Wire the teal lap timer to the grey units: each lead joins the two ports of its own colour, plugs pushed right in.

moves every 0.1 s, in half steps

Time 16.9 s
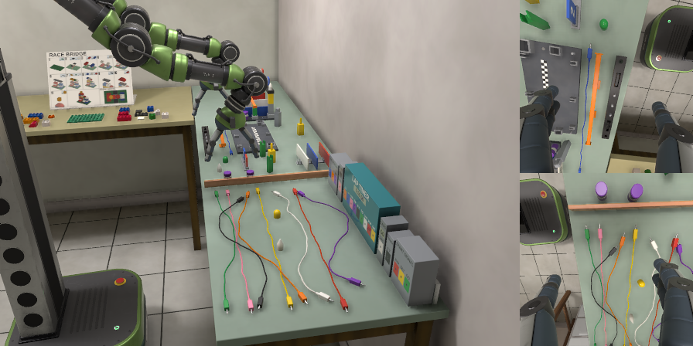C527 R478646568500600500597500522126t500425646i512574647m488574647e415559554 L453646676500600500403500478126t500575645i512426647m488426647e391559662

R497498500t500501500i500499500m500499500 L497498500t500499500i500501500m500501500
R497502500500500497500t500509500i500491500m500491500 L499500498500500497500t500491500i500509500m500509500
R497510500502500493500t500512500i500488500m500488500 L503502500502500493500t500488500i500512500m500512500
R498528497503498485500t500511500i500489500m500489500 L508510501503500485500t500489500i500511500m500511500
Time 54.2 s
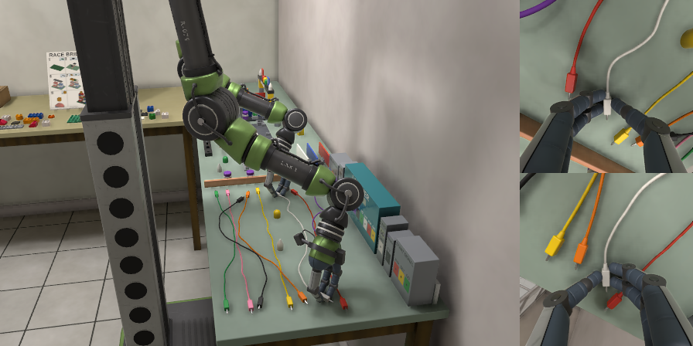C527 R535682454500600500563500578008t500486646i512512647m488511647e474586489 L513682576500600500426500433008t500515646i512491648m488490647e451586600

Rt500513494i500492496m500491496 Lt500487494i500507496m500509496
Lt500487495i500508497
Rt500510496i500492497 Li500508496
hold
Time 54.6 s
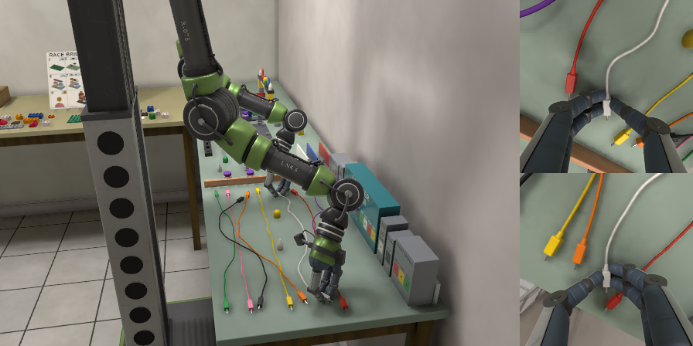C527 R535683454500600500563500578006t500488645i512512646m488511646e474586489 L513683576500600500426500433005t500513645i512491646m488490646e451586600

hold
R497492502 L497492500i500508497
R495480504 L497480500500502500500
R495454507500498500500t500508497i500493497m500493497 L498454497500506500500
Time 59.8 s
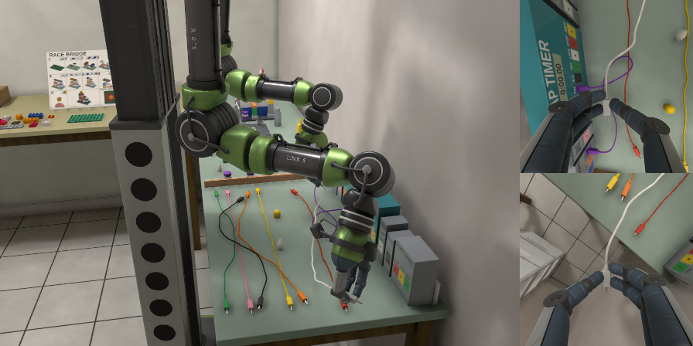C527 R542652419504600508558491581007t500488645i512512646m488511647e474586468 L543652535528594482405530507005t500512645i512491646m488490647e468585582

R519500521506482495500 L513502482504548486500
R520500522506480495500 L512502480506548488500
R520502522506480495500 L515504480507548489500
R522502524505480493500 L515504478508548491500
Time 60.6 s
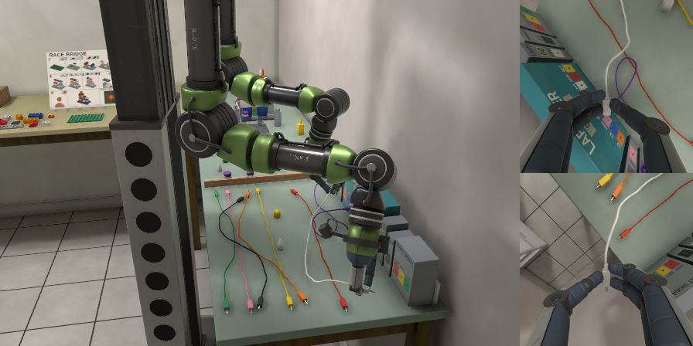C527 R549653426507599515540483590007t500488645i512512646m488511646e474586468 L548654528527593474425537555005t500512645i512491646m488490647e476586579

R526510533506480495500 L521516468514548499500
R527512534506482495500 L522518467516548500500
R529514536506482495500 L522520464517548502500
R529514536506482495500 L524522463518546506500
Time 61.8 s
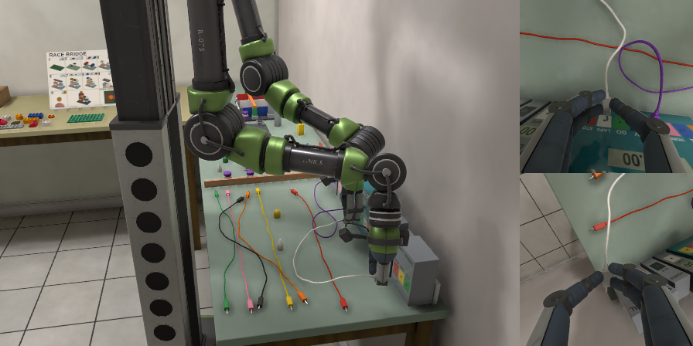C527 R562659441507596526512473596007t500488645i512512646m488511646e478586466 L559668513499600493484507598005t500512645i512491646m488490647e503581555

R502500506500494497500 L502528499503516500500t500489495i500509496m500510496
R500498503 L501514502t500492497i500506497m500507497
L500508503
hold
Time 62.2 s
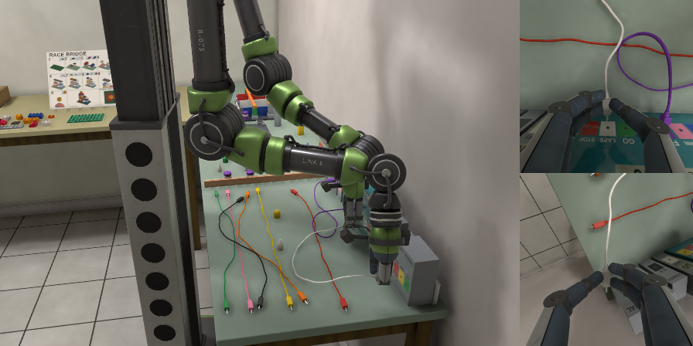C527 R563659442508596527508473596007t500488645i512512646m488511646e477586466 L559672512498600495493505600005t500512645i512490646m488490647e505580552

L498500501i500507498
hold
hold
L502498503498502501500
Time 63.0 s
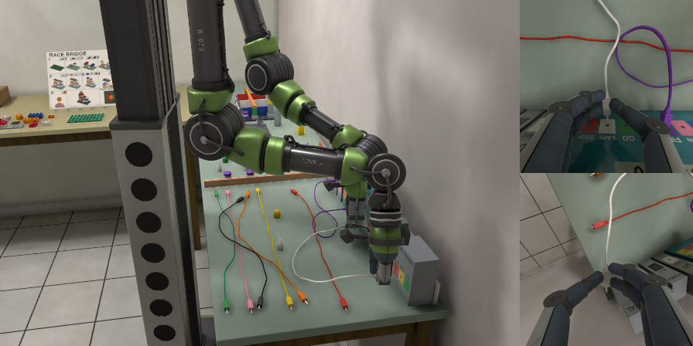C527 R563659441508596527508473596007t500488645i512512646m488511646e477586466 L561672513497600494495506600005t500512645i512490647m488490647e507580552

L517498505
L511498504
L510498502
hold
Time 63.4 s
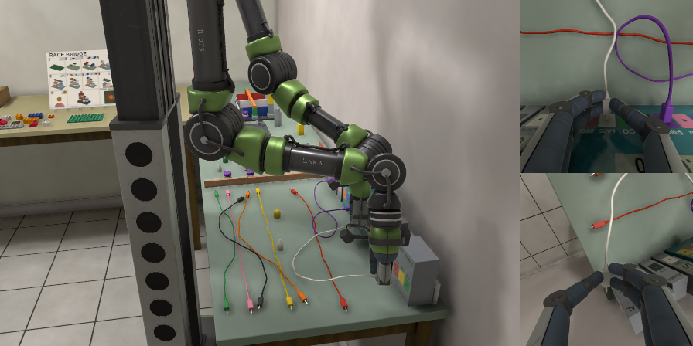C527 R563659441508596527508473596007t500488645i512512646m488511646e477586466 L563672513496600495496505600005t500512645i512490647m488490647e508579551

Lt500491497i500508497m500508497
Lt500490496i500509496m500509496
Lt500489495m500510496
hold
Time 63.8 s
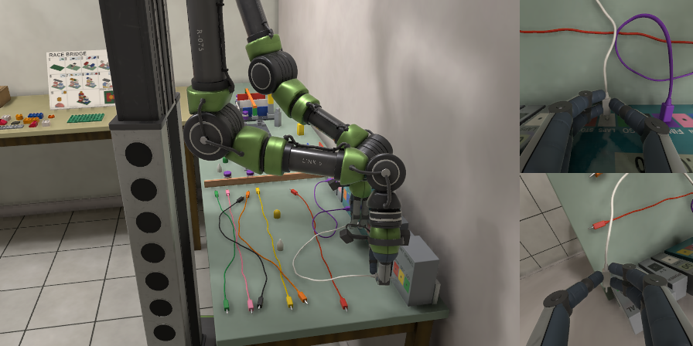C527 R563659441508596527508473596007t500488645i512512646m488511646e478586466 L564672513496600495496505600005t500512645i512490647m488490647e509579551

hold
L507498502t500486494i500512495m500512495
L510496502t500485493i500513494m500513494
L517496505
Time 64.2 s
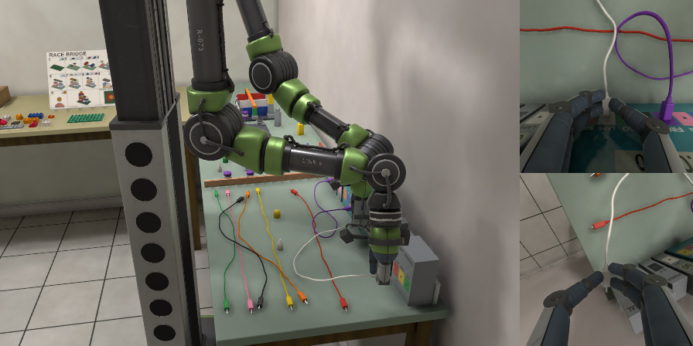C527 R563659441508596527508473596007t500488645i512512646m488511646e478586466 L564672513496600495496505600004t500511644i512490647m488490647e509579551

L519496505
L525496506
L529494505
L528494503
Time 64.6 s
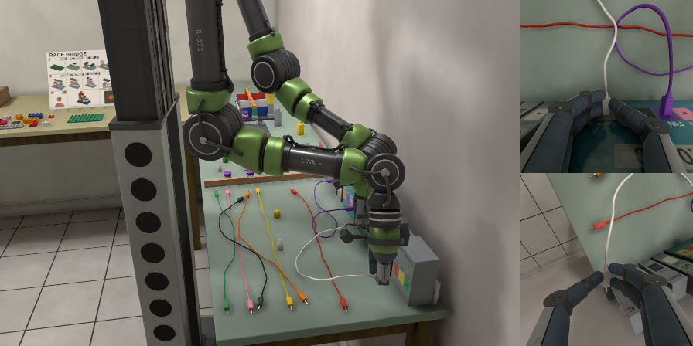C527 R562659441508596527508473596007t500488645i512512646m488511646e478586466 L566672514496600495496505600004t500511644i512490647m488489647e511578550

L525494503
L525494503
hold
L520494502
L516496500
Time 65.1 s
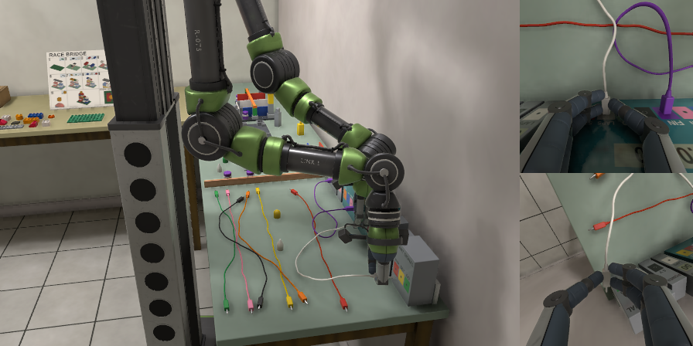C527 R562659441508596527508473596007t500488645i512512646m488511646e478586466 L566672514497600495497505600004t500511644i512490647m488489647e511578550

L508496501
L502498499
L496498498
L493498498
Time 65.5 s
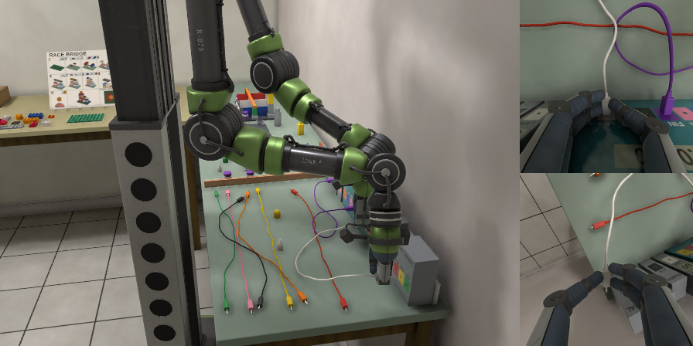C527 R563659442508596527508473596007t500488645i512512646m488511646e478586466 L566672514497600495496505600004t500511644i512490647m488489647e510578550

hold
L494498499
Lt500488495i500511495m500512495
Lt500487494i500513495m500513495
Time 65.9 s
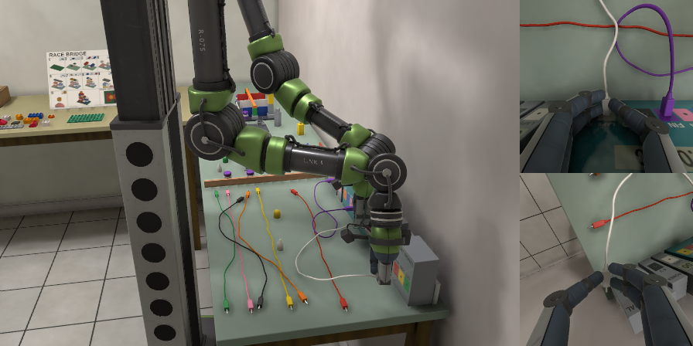C527 R563659442508596527508473596007t500488645i512512646m488511646e478586466 L566672514497600495496505600004t500511644i512490646m488489647e510578551

Lt500486493i500513494m500514494
hold
R499500508500498500500 L496496501t500487494i500511495m500512495
R499500518498496501500 L496490501t500494498i500504498m500505498
R500502538496492501500 L494478502t500502500i500496499m500497499
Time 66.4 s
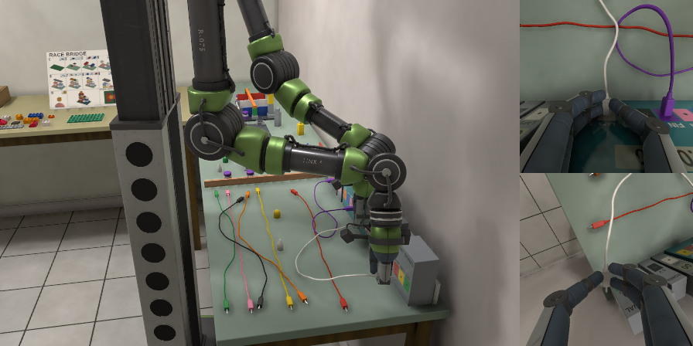C527 R563659442507596527507473596007t500488645i512512646m488511646e477586466 L566672514497600494496505600005t500512644i512491646m488490647e509578551

R501504566491488502500 L494462505498498501500t500505501i500494500m500495500
R501508594487482503500 L486454527496492498500t500505501i500493501m500495500
R504510617485476504500 L468456566492478496500
R505512631484474505500 L453462604488468494500t500501500m500498500
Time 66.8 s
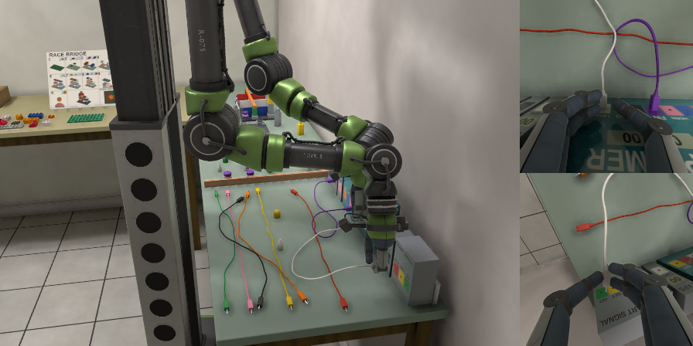C527 R563661455503598521499479598007t500488645i512512646m488511646e476586465 L564666517498600493492507599015t500517645i512485646m488485647e504581556

R506512639483472504500m500493497 L442466626484460493500
R503518636483474504500 L440468633484458493500
R503526626483474504500t500507497i500493497m500492497 L437470632485456491500
R504536602487478503500t500509497i500492497 L441472619487460493500
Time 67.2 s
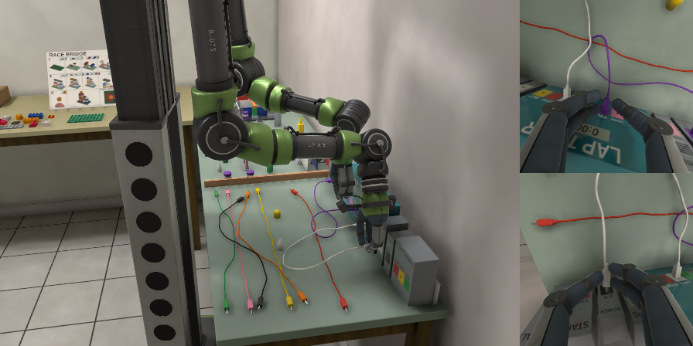C527 R564664477499599511485489598006t500488645i512512646m488511646e481586466 L555660537505599484470517594015t500516645i512484646m488484647e485586573

R503544567490482503500t500510496i500491496m500491496 L447476604489464493500
R500544536494488502500 L460482578491472495500
R498534514t500508497i500493497m500492497 L471488557495480497500
R498522504t500506498i500494498m500494498 L482492532
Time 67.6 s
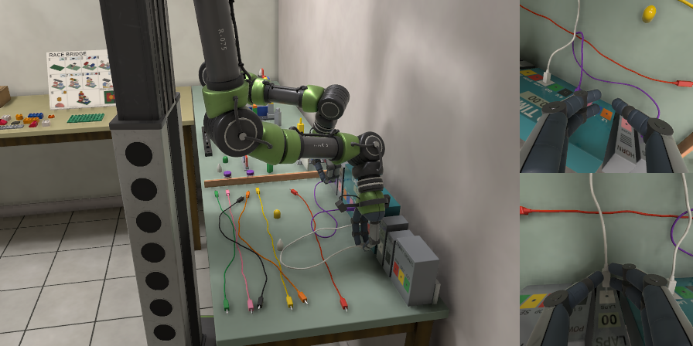C527 R564671486496600505476494597006t500488645i512511646m488510646e487586468 L548657552511597479454524586015t500516645i512484646m488484647e470586580

R500510500500498500500 L490496516
L497498505500498500500
hold
R497500500
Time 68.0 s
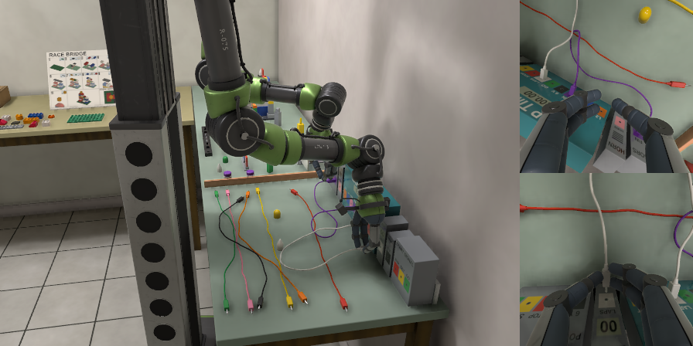C527 R564672486496600505476494597007t500487645i512512646m488511646e487586469 L547656554512597479452524584015t500516645i512484646m488484647e468585580

hold
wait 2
R503498500
R508500501
R514500502
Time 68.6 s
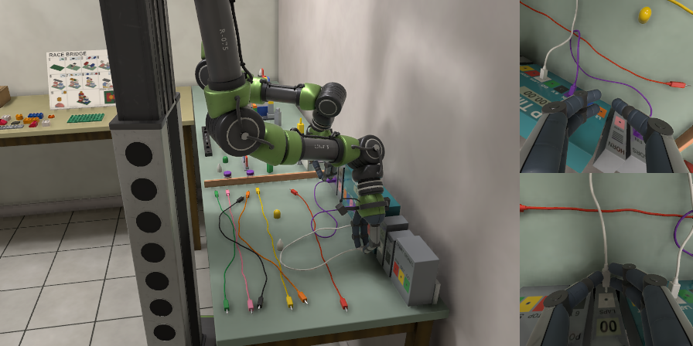C527 R565672486496600505476494597007t500487645i512512646m488511646e488586469 L547656554512597479452524584015t500516645i512484646m488484647e468585580

R517500502
R518498503
R517498505
R512498503
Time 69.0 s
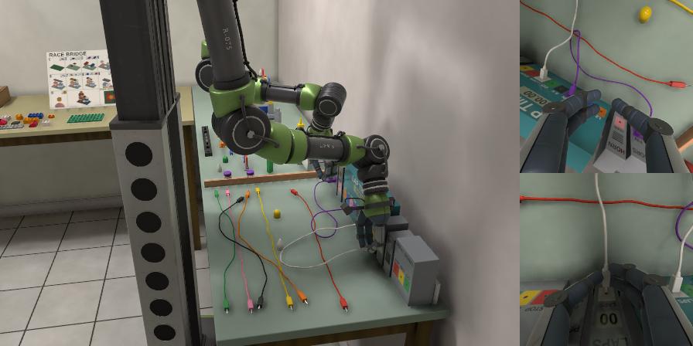C527 R568672486496600505476494597007t500487645i512512646m488511646e491586470 L547657554512597479452524584015t500516645i512484646m488484647e468585580

R508498501
R507498502t500508497i500493497m500493497
Rt500509496i500492497m500492497
Rt500510495i500491496m500491496
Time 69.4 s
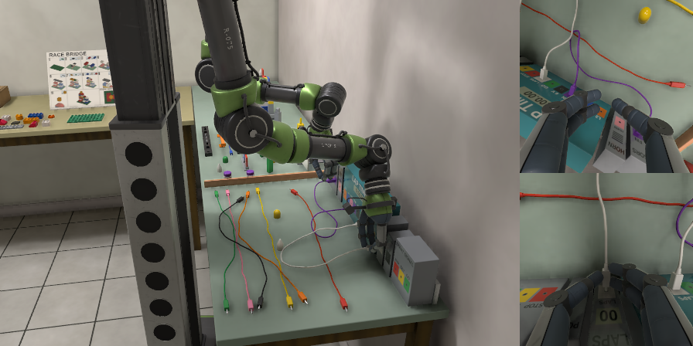C527 R569672487496600505476494597006t500488645i512512646m488510646e492585470 L546656554512597479452524585015t500516645i512484646m488484647e468585580

Rt500510496
hold
hold
R506498501500502497500t500513494i500488495m500489495
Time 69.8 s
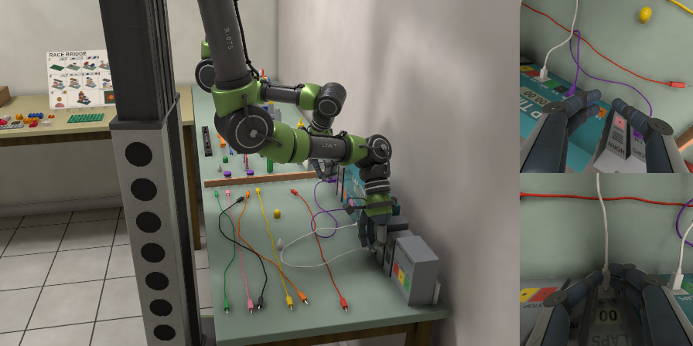C527 R569672487496600505476494597006t500488645i512512646m488510646e492585470 L547657554512597479452524585015t500516645i512484646m488484647e468585580

R511498501t500514494m500488495
R518496503
R524494504
R527494504
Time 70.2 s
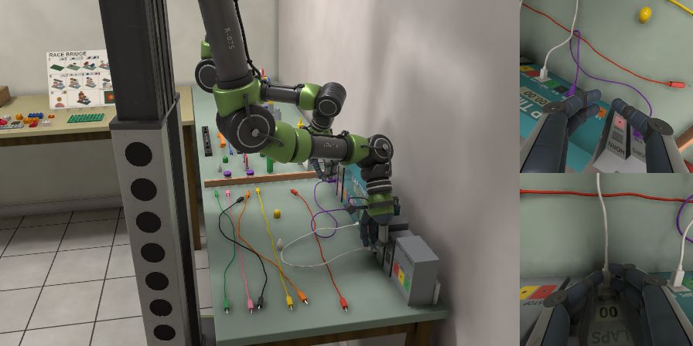C527 R570672487496600505476495597006t500488645i512511646m488510646e493585471 L546656554512597479452524584015t500516645i512484646m488484647e468585580

R529494505
R531494506
R528494506t500515493
hold
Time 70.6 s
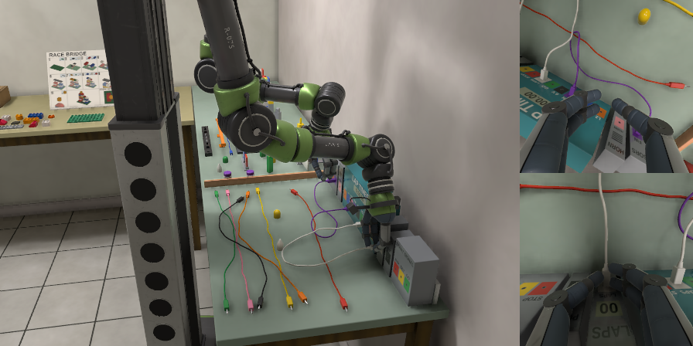C527 R571672487497600505475495597006t500488645i512511646m488510646e494585471 L546656554512597479452524585015t500516645i512484646m488484647e468585580

hold
R522494505
R517494505
R510496502
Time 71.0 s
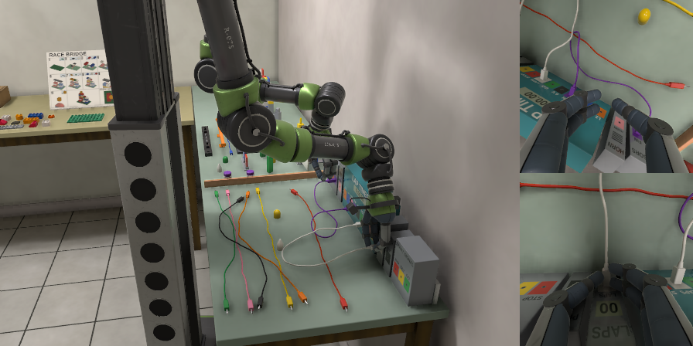C527 R571672487498600505475495597006t500488644i512512646m488510646e494585471 L546656554512597479452524585015t500516645i512484646m488484647e468585580

R501496502
R498498501
R496498501500502503500
R496498501
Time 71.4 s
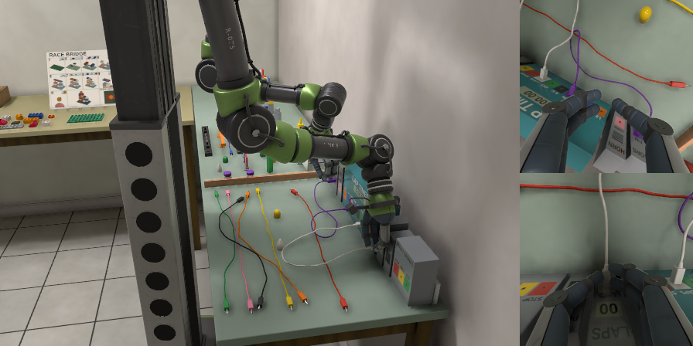C527 R571672487498600505476495597005t500488645i512511646m488510646e493585471 L547657554512597479452524584015t500516645i512484646m488484647e469585580

hold
hold
R496492501t500508497i500494498m500494498 L496498501499496498500t500505500i500495500m500496500
R496484501t500501500i500500501m500499500 L496500501499490498500
R496470498498502501500t500499500i500502500m500501500 L491502502499480498500m500496500
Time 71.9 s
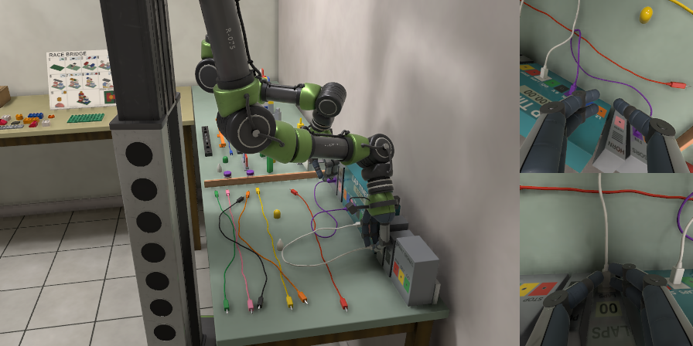C527 R571672487497600505476494597006t500488645i512511646m488511646e493585471 L547656554512597479451524584019t500519645i512482647m488482647e468585580

R492458493500508500500t500498500i500503500m500502500 L488502502499472498500
R478462476500520500500i500502499 L484504503498462497500
R462476459498534501500i500501500m500502500 L484504503496456495500
R451490445498546501500t500498500i500501500m500503500 L484506503496452495500
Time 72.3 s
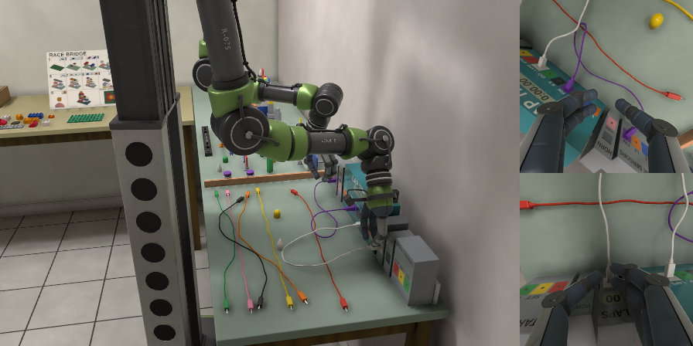C527 R568666484497600505485495599010t500486645i512514646m488513647e489586469 L545657554518596481436526572025t500521645i512480647m488480647e466585581

R447498440498550501500 L486504501495450497500
R446500438498550501500t500498500i500502500 L484506503493450498500
R446500438498550501500 L484506503494450499500
R446500438497550500500i500501501 L484506503494450502500
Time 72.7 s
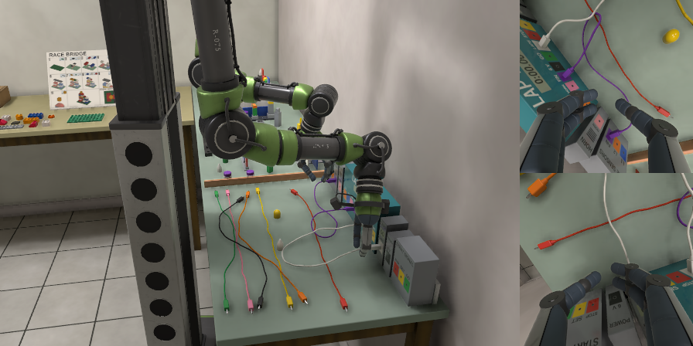C527 R560666474498600505513495599014t500484645i512515646m488515647e483586466 L543658555525596484419529551025t500521645i512480647m488479647e463584582

R446500438496552501500 L484506503495450504500
R446500438497550502500 L484506503494450505500
R444500440498550501500 L484506503495450507500
R444502440498550501500 L484504503495450507500
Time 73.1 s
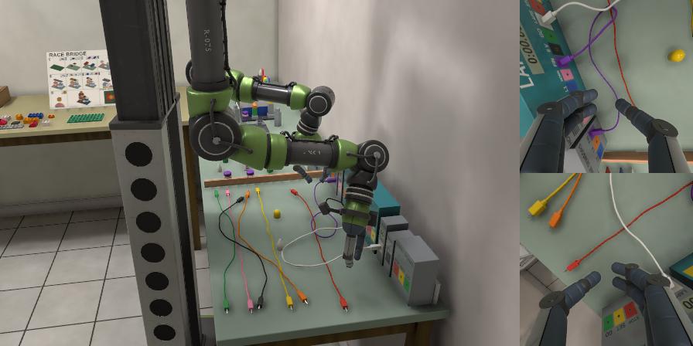C527 R551666464499600504541497591015t500484645i512516647m488515647e477586465 L540659555526596488407528524025t500521645i512480647m488479647e461584582

R444502440497550500500 L486504501496452508500
R446500438498550501500 L486504501495452509500
R446500438498550501500 L486504501496452511500
R447500440497550502500 L487504503497452512500
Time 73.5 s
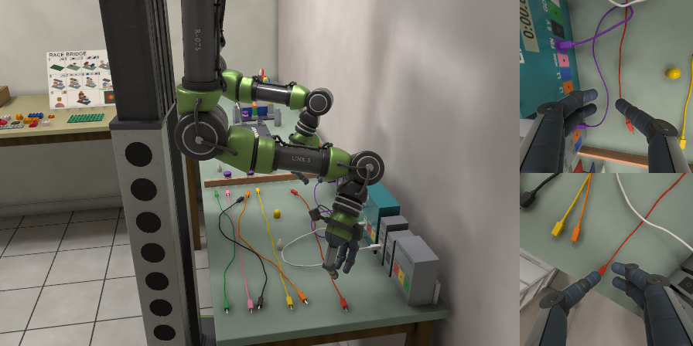C527 R542666453500600504565497576015t500484645i512516647m488515647e471586465 L538660556524597493403524497025t500521645i512480647m488479647e460584581

R447500443497548502500 L487504503497454512500
R454500449496542501500 L488504502497460512500
R461500457497536500500 L490504500499466511500
R471500470497526500500 L493502501499476508500
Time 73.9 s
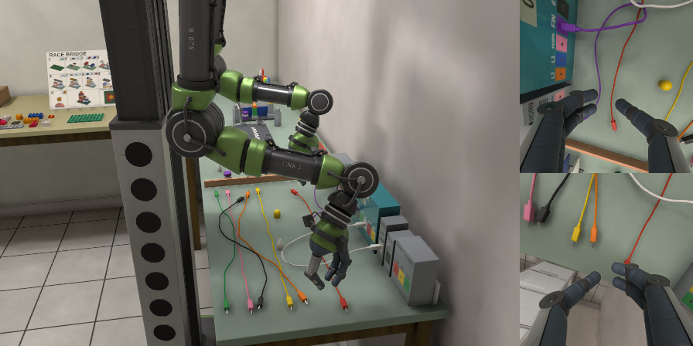C527 R535666444500600502582499557015t500484645i512516647m488515647e468586467 L536661556518598497405517473025t500521645i512480647m488479647e461584580

R479500481500518500500 L496502501499484506500
R490500490
R496500495500504500500
L498500501500498500500
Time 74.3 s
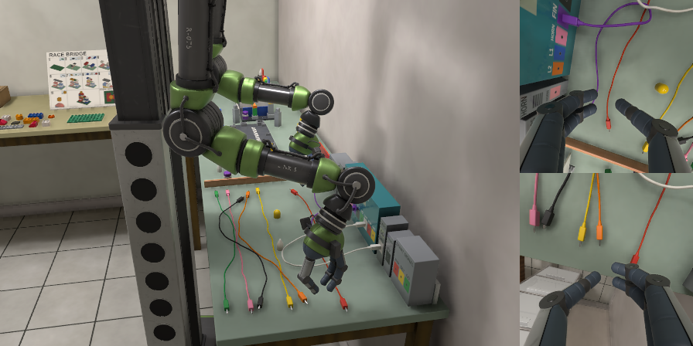C527 R532667442500600502587499550015t500484645i512516647m488515647e467586468 L536661556516599498407514467025t500521645i512480647m488479647e461584580

hold
hold
R497498500
B496501505
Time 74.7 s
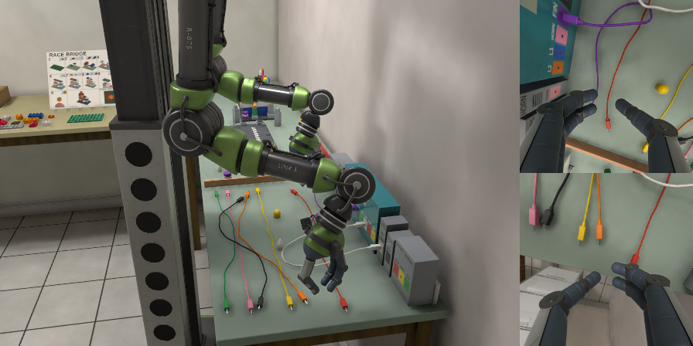C527 R532666442500600502587499550015t500484645i512516647m488515647e467586468 L536661556516599498407514466025t500521645i512480647m488479647e461584580

B483502518
L496498501 B467503535
B454504548
B451505552
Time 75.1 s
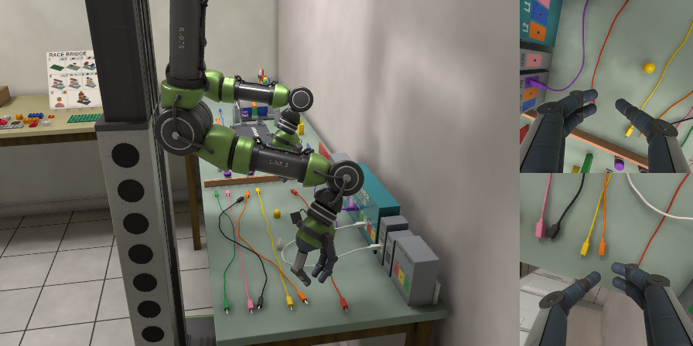C527 R529667449500600502582499557015t500484645i512516647m488515647e459585470 L522662563515599500410514458025t500521645i512480647m488479647e444584581

R490496503 B456505546
B469504532
hold
hold
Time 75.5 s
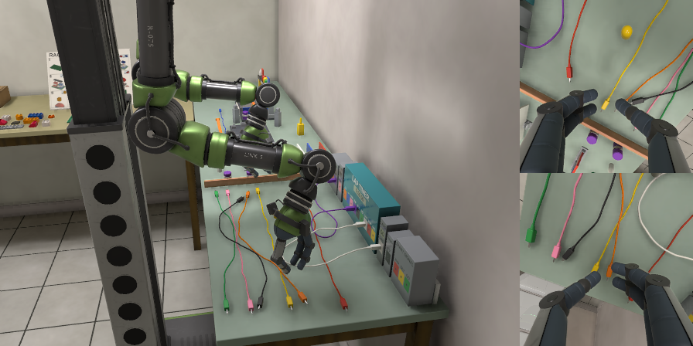C527 R518666458501600502576498565015t500484645i512516647m488515647e451586472 L501661571517599501415515450025t500521645i512480647m488479647e425584580

hold
hold
hold
hold
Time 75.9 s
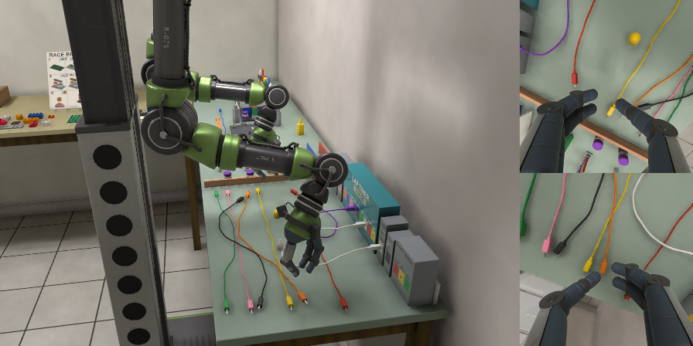C527 R522667457500600502576499565015t500484645i512516647m488515647e452586472 L505662571515599501415514450025t500521645i512480647m488479647e426584580

hold
hold
hold
hold
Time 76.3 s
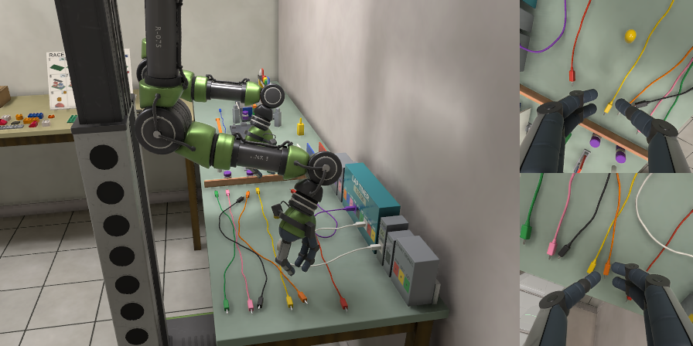C527 R520666458500600502576499565015t500484645i512516647m488515647e452586472 L503661571516599501415514450025t500521645i512480647m488479647e426584580

hold
hold
hold
R499494498500502497500t500495501i500505500m500505500 L501500502
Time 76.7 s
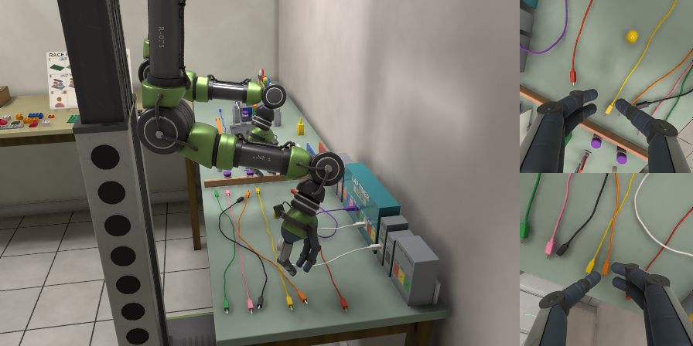C527 R521666458500600502576499565015t500483645i512516647m488515647e452586472 L504661571516599501415514450025t500521645i512480647m488479647e426584580

R505490496499506493500 L511502504
R519486492500514490500t500496500 L529504510500500497500
R532484489499522486500 L542506515
R550488483499532483500 L556512519
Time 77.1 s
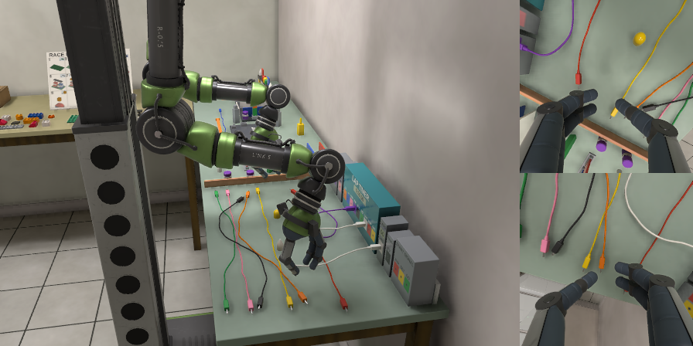C527 R524664456506600501581494558024t500479645i512520647m488520647e452586472 L508662572517599501415515450025t500521645i512480647m488479647e429585580

R564496477499540483500 L564518523501500502500
R573508473502544486500 L567526523501500504500
R574520471502546493500 L566534522500500510500
R571536474504544502500 L560542521500500513500
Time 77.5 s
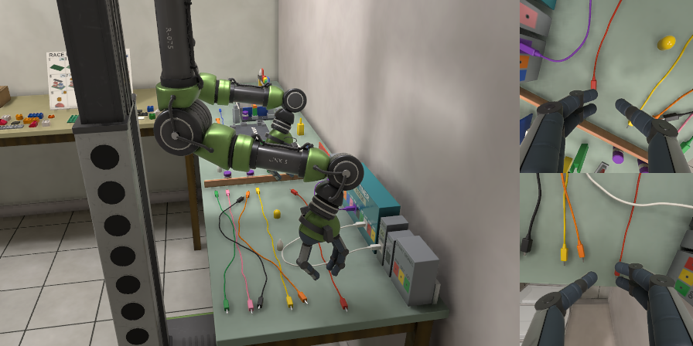C527 R536666452513599500592488536024t500479645i512520647m488520647e461586472 L519667576514599501414512450025t500521645i512480647m488479647e442586580

R564546477503542510500 L553546519499500518500
R550546483503534516500 L541542513499500518500
R536538487502526519500 L530534509498500517500
R519524492503516516500 L518522506498500514500
